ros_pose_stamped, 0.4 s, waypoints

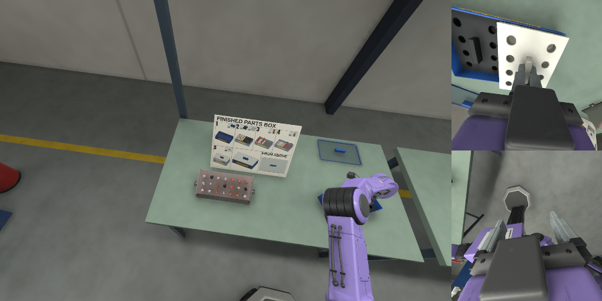R 353 -235 1441, 0 0 -100, 0 -100 0, 94. L 549 408 950, -1 1 -100, -96 28 1, 12. Base. Camera -107 539 1795, 33 41 -85, 83 -56 5
right_pose: {position: {x: 0.3531, y: -0.2347, z: 1.4411}, orientation: {x: -1.000, y: 0.000, z: 0.000, w: 0.000}}
right_gripper: {position: 0.0940}
left_pose: {position: {x: 0.5485, y: 0.4081, z: 0.9502}, orientation: {x: 0.601, y: -0.799, z: -0.005, w: 0.001}}
left_gripper: {position: 0.0116}
base: {forward: 0.0000, left: 0.0000, turn_left: 0.000}

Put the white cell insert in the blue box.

right_pose: {position: {x: 0.3528, y: -0.2347, z: 1.4411}, orientation: {x: -1.000, y: 0.000, z: 0.000, w: 0.000}}
left_pose: {position: {x: 0.5473, y: 0.4081, z: 0.9377}, orientation: {x: 0.601, y: -0.799, z: -0.003, w: -0.001}}
left_gripper: {position: 0.0000}
base: {forward: 0.0001, left: 0.0000, turn_left: 0.000}
